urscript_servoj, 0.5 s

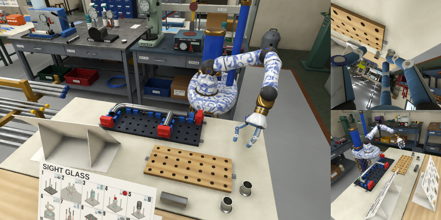R joints -90 67 -81 105 57 36 -78, 569 234 123, 62 -23 -75, 27 96 -7, 35, tips 0 -56 147, 8 5 147, -9 5 147. Torso joints 536. Base. Camera 1298 40 818, -77 -21 -60, -26 97 -1
servoj([-1.5786, 1.1703, -1.4221, 1.8244, 1.0028, 0.6310, -1.3692])
rq_move(192)
set_thumb([0.000, -0.056, 0.147])
set_index([0.008, 0.005, 0.147])
set_middle([-0.009, 0.005, 0.147])
set_torso([0.536])
set_base([0.000, 0.000, 0.0000])

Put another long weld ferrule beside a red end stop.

set_index([0.009, 0.006, 0.147])
set_base([0.000, 0.014, -0.0001])
